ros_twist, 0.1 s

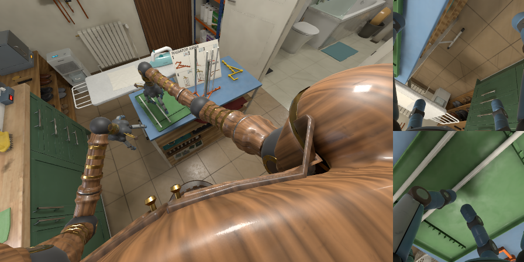R 840 -33 76, 4 1 -100, 24 -97 0, 17, tips 0 -18 179, 146 0 158, 0 18 179, -146 0 158. L 640 211 100, 38 -7 -92, -92 2 -38, 195, tips 0 110 179, 110 0 179, 0 -110 179, -110 0 179. Base. Camera 97 -25 855, 43 -20 -88, -42 -91 0

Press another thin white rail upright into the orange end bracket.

right_twist: {linear: {x: 0.013, y: 0.022, z: -0.062}, angular: {x: -0.06, y: 0.12, z: -0.11}}
right_gripper: {position: 0.017}
right_thumb: {thumb_x: 0.000, thumb_y: 0.000, thumb_z: 0.000}
right_index: {index_x: 0.000, index_y: 0.000, index_z: 0.000}
right_middle: {middle_x: 0.000, middle_y: 0.000, middle_z: 0.000}
right_ring: {ring_x: 0.000, ring_y: 0.000, ring_z: 0.000}
left_twist: {linear: {x: 0.000, y: 0.000, z: 0.000}, angular: {x: 0.00, y: 0.00, z: 0.00}}
left_gripper: {position: 0.195}
left_thumb: {thumb_x: 0.000, thumb_y: 0.000, thumb_z: 0.000}
left_index: {index_x: 0.000, index_y: 0.000, index_z: 0.000}
left_middle: {middle_x: 0.000, middle_y: 0.000, middle_z: 0.000}
left_ring: {ring_x: 0.000, ring_y: 0.000, ring_z: 0.000}
cmd_vel: {linear: {x: 0.000, y: 0.000}, angular: {z: 0.00}}
